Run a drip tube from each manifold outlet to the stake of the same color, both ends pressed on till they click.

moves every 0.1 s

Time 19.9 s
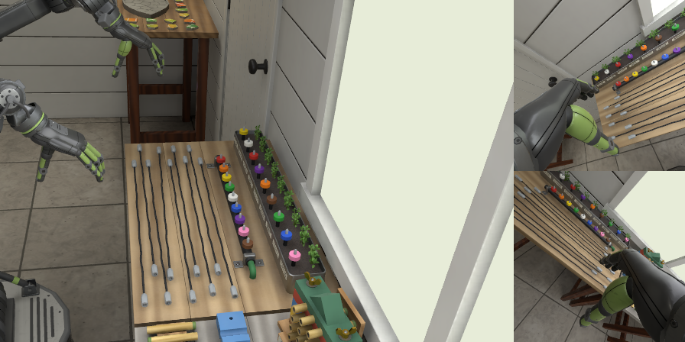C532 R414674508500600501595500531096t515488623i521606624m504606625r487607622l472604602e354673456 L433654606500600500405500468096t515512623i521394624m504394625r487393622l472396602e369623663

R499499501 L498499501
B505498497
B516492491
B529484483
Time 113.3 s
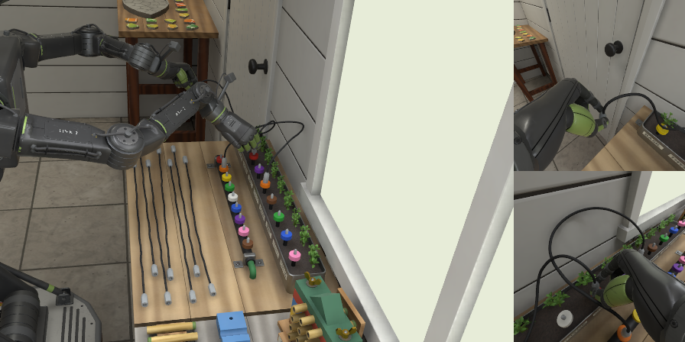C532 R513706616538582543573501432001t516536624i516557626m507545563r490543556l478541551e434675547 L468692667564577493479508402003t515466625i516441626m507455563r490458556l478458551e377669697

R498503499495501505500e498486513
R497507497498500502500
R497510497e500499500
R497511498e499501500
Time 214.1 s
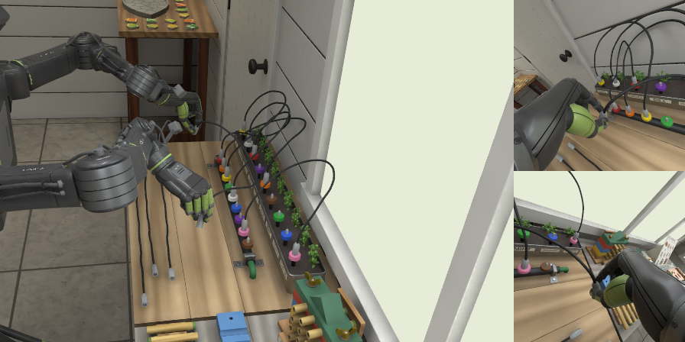C532 R483694508523597497587478456002t515535624i516559625m507545563r490543556l478542551e449634445 L473689602532595505447522418003t515466624i516442626m506455563r490458557l478458551e392653635

R511476513522513493500 L525481487480484482500
R511478515522513493500 L537491488482486484500t502490497i502510497r500499499
R511481517522512493500 L548504490486489488500e529508479
R512487523522512492500t500508498i502491497 L555513492490491490500t502489496i502511496
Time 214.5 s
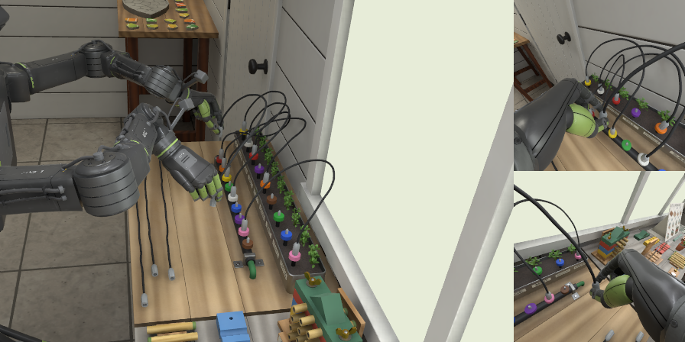C532 R490683517537589525572489432002t515535624i516559625m507545563r490543556l478542551e449635445 L492686595554584488471505405003t515466624i516442626m506455563r490457556l478458551e400657629

R513495529522512492500t500507498 L556516493491492491500t501487496i502513495
R514508529519510494500t500508498 L551520496493494493500t501485495i502515494
R515520523513507496500t500510496i501489496 L543525500496496495500t502483495i503517494e522513474
R514524514507504497500t501512496i502488496 L532526503498498497500t502481494i503518493
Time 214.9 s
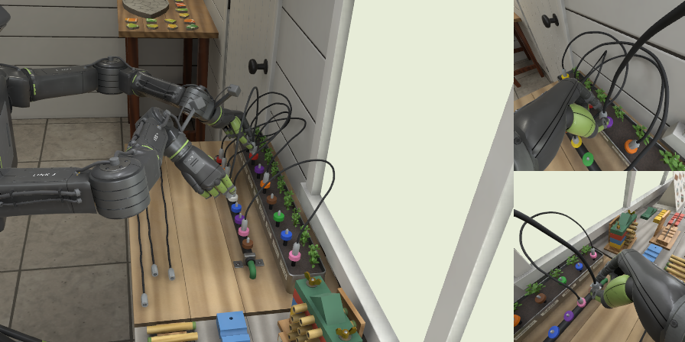C532 R497688529548578540562502422002t515535624i516559625m507545563r490543556l478542551e452642453 L514695593561578485479497402002t515465624i517442626m506455563r490457556l478458551e412663616

R510520506t501511497i501490497 L521520504
R505512501t501508497i501492497 L511513503t502481493i502520492
R501504499t501507498 Lt502484494i502517493
Lt501489497i501512496m500500499
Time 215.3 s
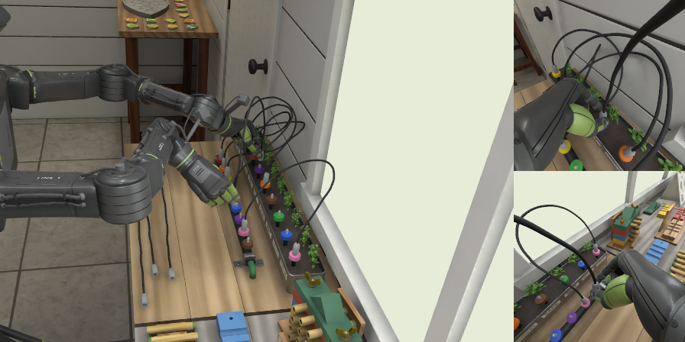C532 R500693530549577541562502421002t515535624i516559625m507545563r490543556l478542551e453646455 L518700594562577485479497402002t515465624i516442626m506455563r490457556l478458551e415665612

R499499499i501493498 Lt501491498i502510497
Rt501508498
hold
Lt501490497
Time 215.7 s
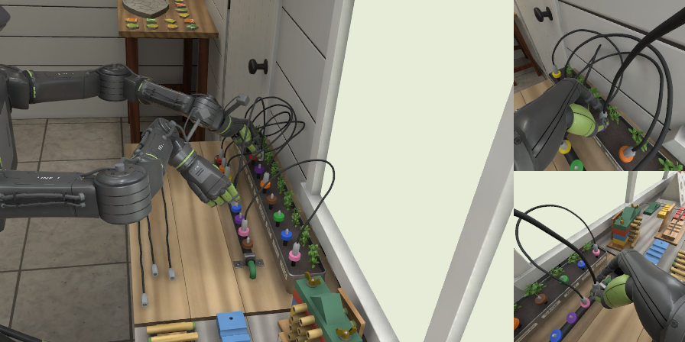C532 R500693530549577541562502421003t515535624i516559625m507545563r490543556l478542551e453646455 L518700594562577485479498402003t515466625i516442626m506455562r490457556l478458551e415665612

hold
L499500499t501486495i501514495m500500501
L499503500500500501500t502482494i503518493
L499506501500500502500i503519493
